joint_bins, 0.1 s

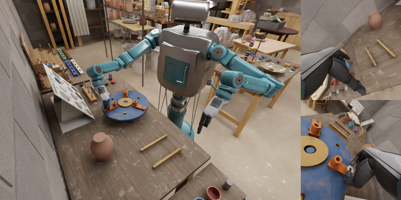R joints 70 12 -31 47 63 -80 -53, 643 -132 107, 0 0 -100, 37 93 0, 10, tips 17 29 107, 18 63 109, 6 44 67. L joints 36 75 -15 120 64 -77 34, 474 387 212, 0 -1 -100, -100 -1 0, 72, tips 15 12 123, 16 -106 124, 6 -44 74. Torso joints 288. Base. Camera 1003 504 706, -61 -51 -61, -66 75 3

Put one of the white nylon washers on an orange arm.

127 128 128 127 128 129 127 0 128 128 128 128 128 128 128 128 128 128 128 128 128 128 128 128 191 128 128 128 128 128 128 128 128 128 128 128 128 128
